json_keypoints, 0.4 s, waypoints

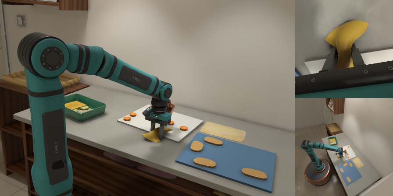R 506 -196 13, 0 0 -100, 12 99 0, 30. Camera -574 -574 600, 87 35 -33, 40 -92 7
{"arm": {"points": [505.7, -196.0, 133.1, 502.9, -220.7, 13.0, 509.1, -170.7, 13.2]}}

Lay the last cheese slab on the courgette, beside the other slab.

{"arm": {"points": [506.4, -195.1, 145.7, 503.5, -220.6, 25.9, 509.4, -170.9, 25.6]}}
